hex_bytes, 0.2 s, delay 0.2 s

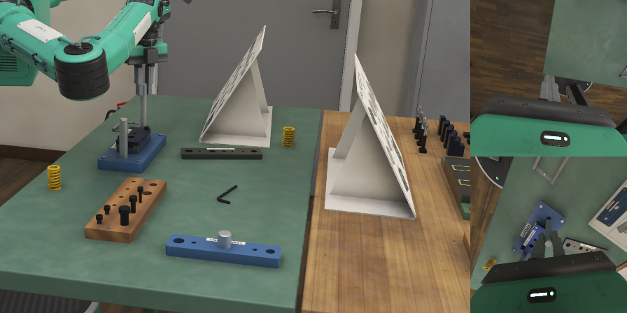R -212 431 1681, 0 100 0, 81 0 59, 15. L -228 401 2201, 0 100 0, -14 0 -99, 0. Base. Camera 582, 2 34 94, 100 -5 0

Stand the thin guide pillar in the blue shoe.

7FB805812800800800FFC800800800800800800FFF800800800
